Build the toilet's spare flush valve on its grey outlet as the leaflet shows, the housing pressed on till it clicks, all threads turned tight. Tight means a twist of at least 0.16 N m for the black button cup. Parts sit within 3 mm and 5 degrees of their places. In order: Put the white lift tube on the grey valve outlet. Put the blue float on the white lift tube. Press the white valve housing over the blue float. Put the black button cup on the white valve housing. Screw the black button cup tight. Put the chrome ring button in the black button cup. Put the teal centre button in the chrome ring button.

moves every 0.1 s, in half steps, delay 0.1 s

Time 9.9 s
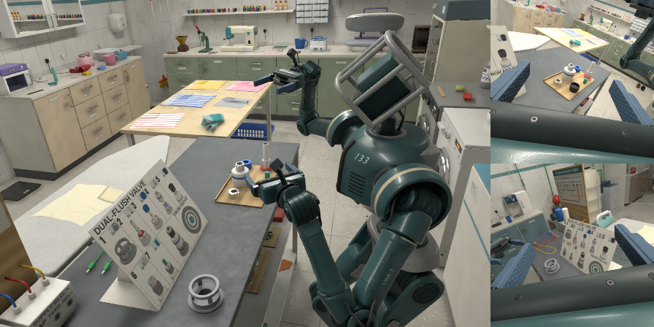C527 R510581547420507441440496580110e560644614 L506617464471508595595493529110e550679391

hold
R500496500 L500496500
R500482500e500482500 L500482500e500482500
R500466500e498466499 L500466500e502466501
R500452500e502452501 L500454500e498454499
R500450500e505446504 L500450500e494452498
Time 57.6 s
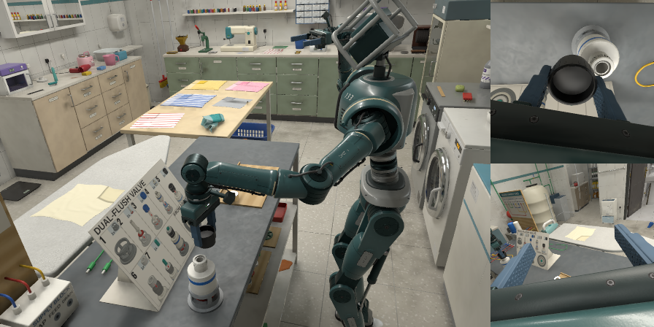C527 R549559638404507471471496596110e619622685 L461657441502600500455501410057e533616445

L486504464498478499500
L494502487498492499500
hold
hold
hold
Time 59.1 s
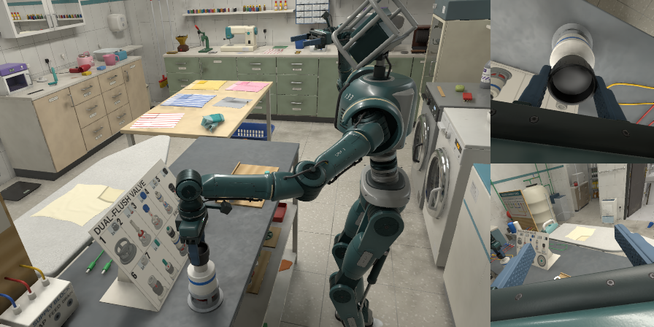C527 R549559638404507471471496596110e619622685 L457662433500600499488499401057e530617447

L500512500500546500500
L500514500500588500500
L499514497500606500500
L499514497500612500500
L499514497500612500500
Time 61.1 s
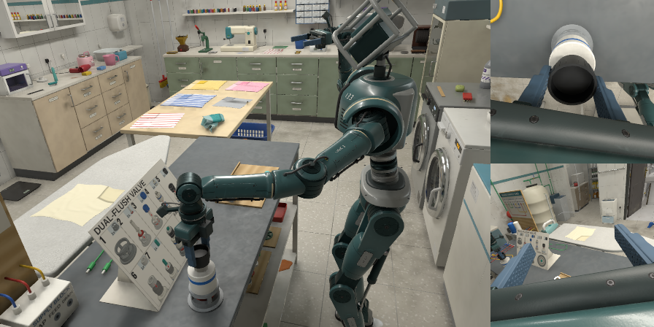C527 R549559639404507471471496596110e619622685 L458664433500600500555500584057e531614447

L499512497498612499500
L499512497497612501500
L499512497497614501500
L499512497497614501500
L497512497497612501500
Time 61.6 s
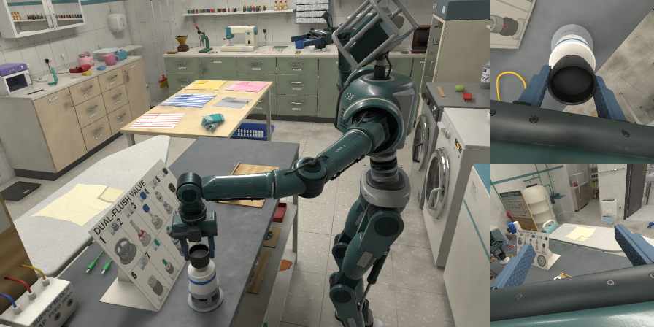C527 R549559639404507471471496596110e619622685 L458664433500600500600500497057e531613446

L499512497499612502500
L499512497499612502500
L499512497499604502500
L499512497500566500500
L499512497500526500500
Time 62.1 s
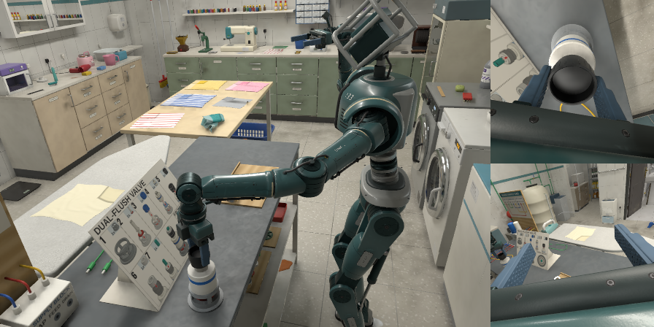C527 R549559639404507471471496596110e619622685 L458664433500600499551499414057e531613446

hold
hold
L499512497500500500515
hold
hold
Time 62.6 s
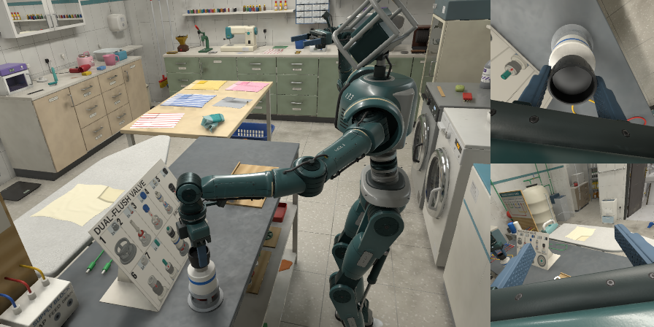C527 R549559639404507471471496596110e619622685 L458665433501600499541499409061e531613446

hold
L499498502499494502500
L499496502499456502500
L500492500500414500500
L502492501502392501500
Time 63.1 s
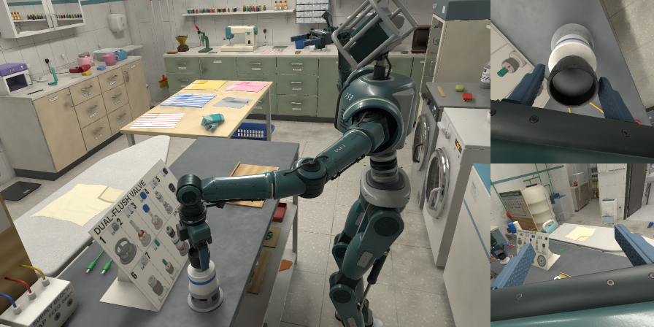C527 R549559638404507471471496596110e619622685 L457666433500600499553499415072e531613446

L501494503502390501500
L502496501500390500500
L500500500500390500500
L500502500500388500500
L500500500500388500500
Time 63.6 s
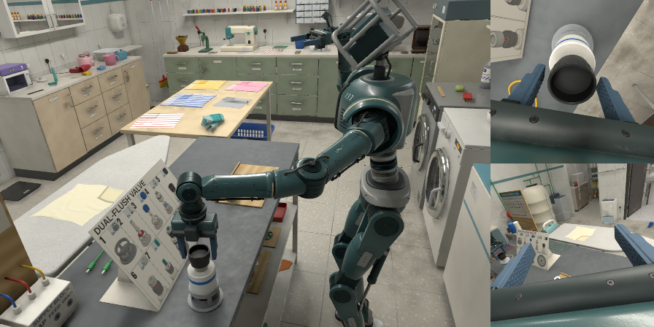C527 R549559638404507471471496596110e619622685 L458664433500600499600500499072e531613446

L500500500502390501500
L500500500502390501500
L500500500500390500500
L500500500500390500500
L500500500500390500500
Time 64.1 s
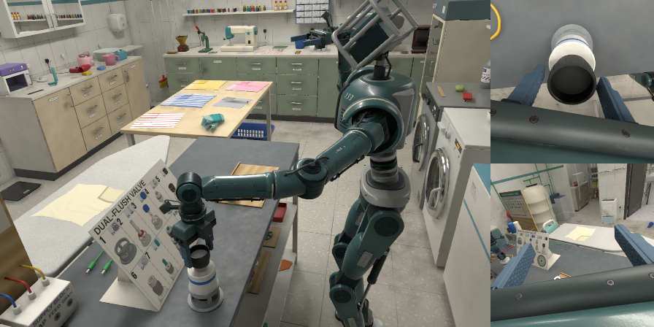C527 R549559638404507471471496596110e619622685 L458664433500600500552500585072e531614446

L500500500500390500500
L499502502500390500500
L500502500500390500500
L500500500500388500500
L500500500500388500500
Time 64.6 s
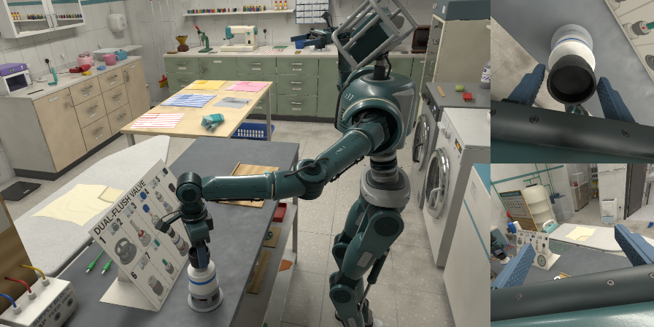C527 R549559638404507471471496596110e619622685 L458664433500600499455501589072e531615446

L500500500500390500500
L500500500500390500500
L500500500500390500500
L500500500500396500460
L500500500500434500460
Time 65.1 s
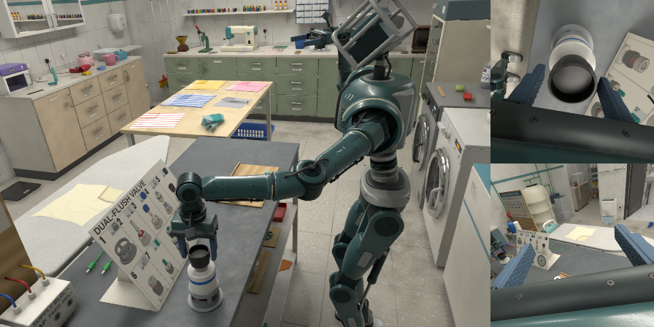C527 R549559638404507471471496596110e619622685 L458664433500600499400500507072e531615447

L500500500500476500460
L500502500500496500460
L500502500500500500490
L500502500500502500490
L500502500500508500490
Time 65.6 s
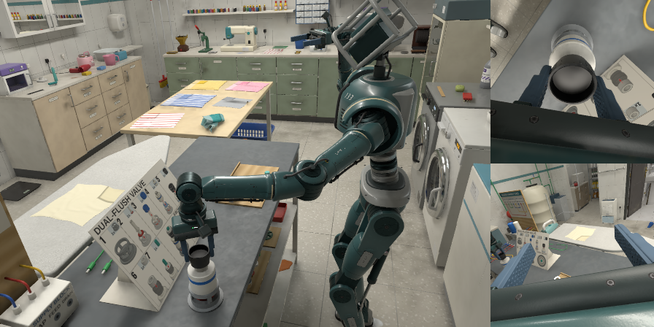C527 R549559638404507471471496596110e619622685 L458664433500600499403500477056e531615447

L500506500500546500500
L500510500500588500500
L500512500500608500500
L500514500500612500500
L500514500500612500500
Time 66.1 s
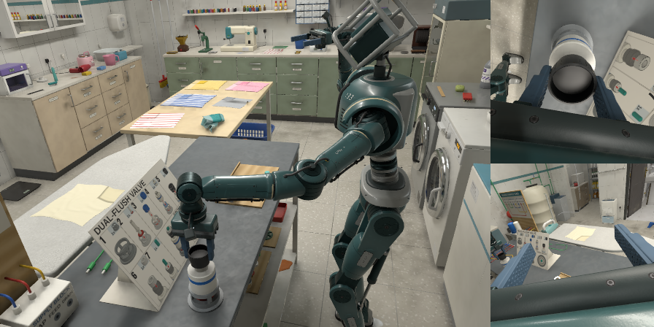C527 R549559639404507471471496596110e618622685 L458664433500600499405500530056e531615447

L500514500500612500500
L500514500500612500500
L500514500500612500500
L498514499498612499500
L498514499498612499500
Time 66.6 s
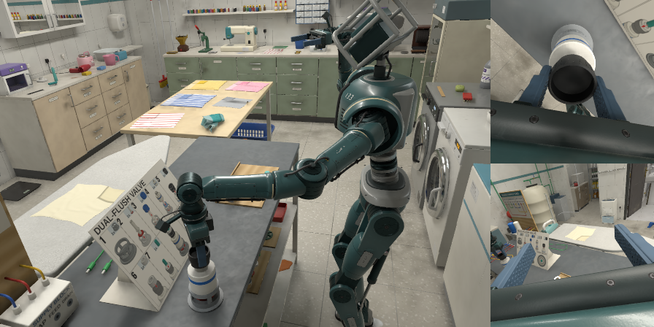C527 R549560639404507471471496596110e618623685 L458664433500600499476500597056e531614446

L500514500498612499500
L500514500498614499500
L498514499498614499500
L498514499500612500500
L498514499498612499500
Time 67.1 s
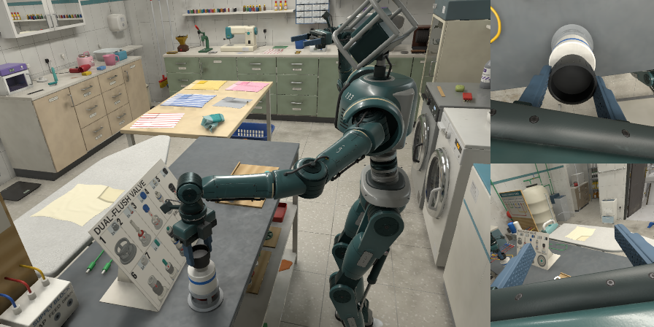C527 R549559638404507471471496596110e618622685 L458664433500600500571500571056e531614446

L498514499498612499500
L498514499500612500500
L500514500497612501500
L499514502497614501500
L498514499500614500500
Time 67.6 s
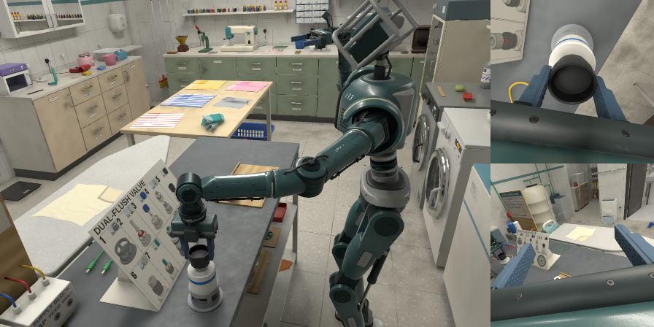C527 R549559639404507471471496596110e619622685 L458664433500600499597500477056e531613446

L498514499500612500500
L499514497498604499500
L501514498499568502500
hold
hold
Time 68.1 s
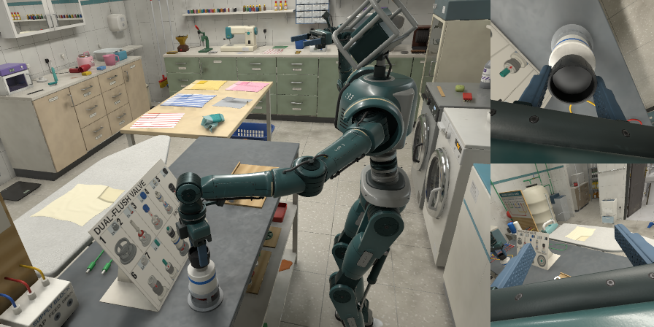C527 R549559639404507471471496596110e619622685 L458665433500600499543499410056e531613446

hold
L499514497500500500516
hold
hold
hold
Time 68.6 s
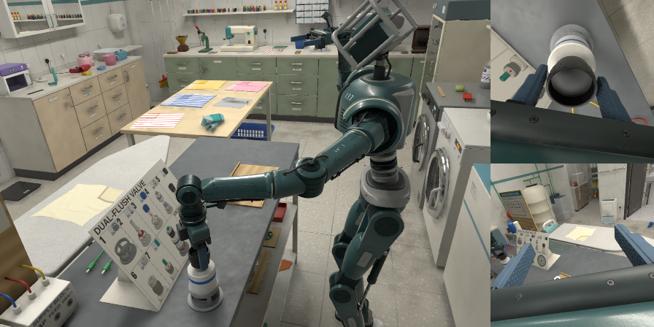C527 R549560638404507471471496596110e619622685 L458666433501600499541499409070e531613446

L500496500499476502500
L499494502500432500500
L499492502500402500500
L501492503502392501500
L502494501502390501500
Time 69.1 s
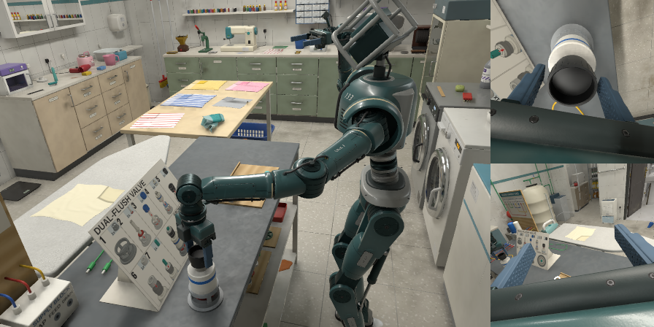C527 R549559638404507471471496596110e619622685 L457665433500600499575499434072e531613446

L500498500500388500500
L499502502500390500500
L499502502500390500500
L500500500500390500500
L500500500500388500500
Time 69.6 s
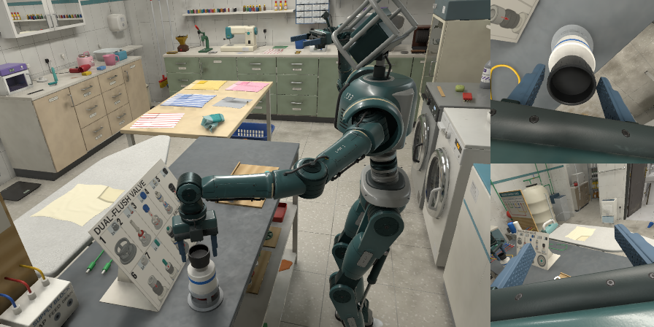C527 R549559638404507471471496596110e619622685 L458665434500600499596500530072e531613446

L500500500500388500500
L500500500499390502500
L500500500499390502500
L501500498502390501500
L500500500502390501500
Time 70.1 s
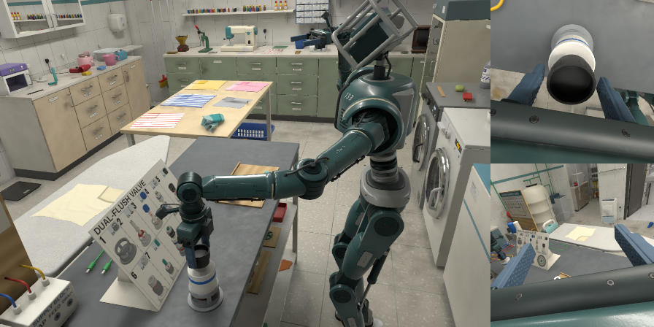C527 R549559638404507471471496596110e619622685 L458664434500600499524501597072e531614446

L500502500500390500500
L500502500500388500500
L500500500500388500500
L500500500500390500500
L500500500500390500500
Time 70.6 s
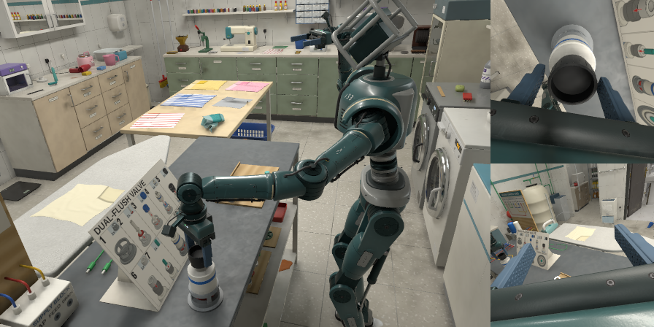C527 R549559638404507471471496596110e619622685 L458665434500600499429501571072e531615446

L500500500500390500500
L499500502502390501500
L499500502502414501460
L502500501500458500460
L500500500500488500460
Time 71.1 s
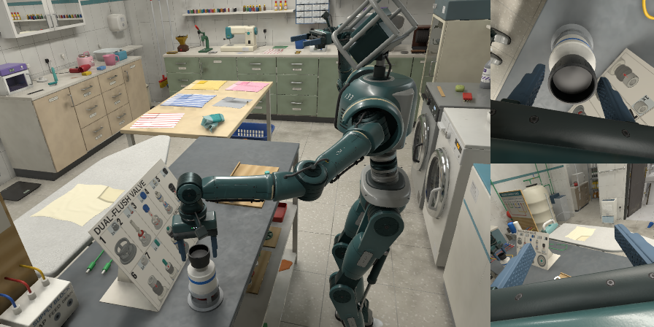C527 R549559638404507471471496596110e619622685 L458664434500600500401500483070e531615446

L500500500500500500460
L500500500500502500490
L500500500500500500490
L500502500500524500490
L500508500500568500500
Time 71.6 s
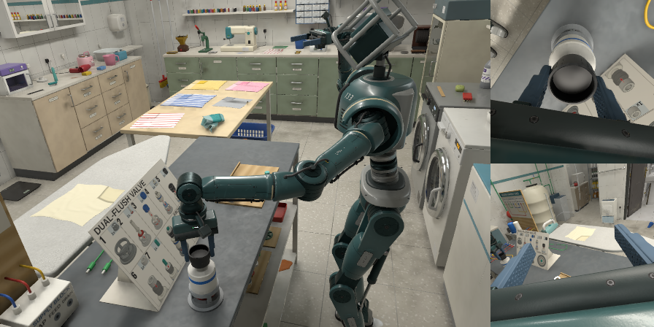C527 R549559638404507471471496596110e619622685 L458664434500600499402500478057e531615446

L500510500500600500500
L500514500500610500500
L500514500500612500500
L498514499500612500500
L498514499500612500500
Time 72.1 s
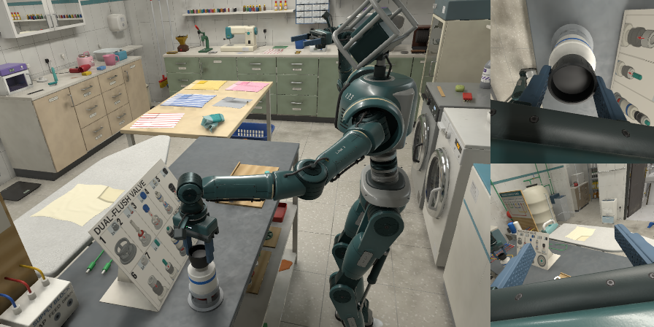C527 R550559639404507471471496596110e618622685 L458665434500600499418500557057e531615446

L498514499500612500500
L498514499500612500500
L498514499500612500500
L497514501500612500500
L497514501500612500500
